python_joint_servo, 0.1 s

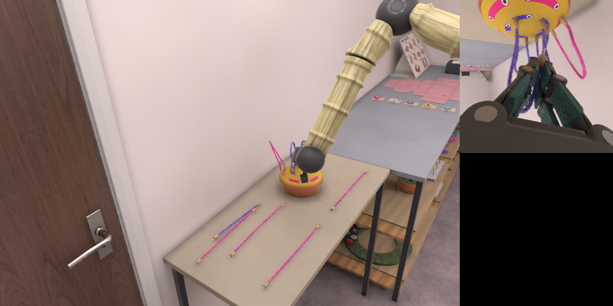R joints 113 7 32 101 66 86 -6, 809 -178 191, 51 -73 -45, 86 39 34, 6. Torso joints 743. Base. Camera 282 865 847, 56 -68 -48, -79 -61 -8
arm.servo_j([1.966, 0.123, 0.555, 1.770, 1.149, 1.494, -0.103])
arm.gripper.move(0.006)
torso.move(0.743)
base.move(0.000, 0.000, 0.000)

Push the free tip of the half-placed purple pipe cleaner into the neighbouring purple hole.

arm.servo_j([1.955, 0.115, 0.547, 1.724, 1.235, 1.458, -0.353])
arm.gripper.move(0.000)
